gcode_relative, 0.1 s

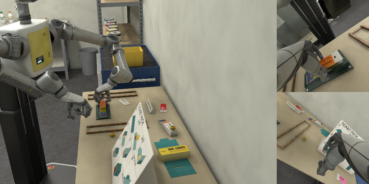R 474 -329 192, 3 -1 -100, 94 35 2, 28, tips 15 20 122, 17 82 123, 7 47 80, -11 43 71. L 421 124 53, -3 3 -100, 93 36 -2, 19, tips 16 -26 123, 18 -74 124, 7 -49 68, -11 -47 60. Base. Camera 1030 -1451 856, -21 89 -40, 98 22 -2

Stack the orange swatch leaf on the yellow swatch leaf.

T1 G91 G1 X0.0 Y0.0 Z0.0 A0.0 B0.0 C0.0 S28.0
T2 G91 G1 X-0.3 Y-0.1 Z-0.6 A0.0 B0.0 C0.0 S4.2
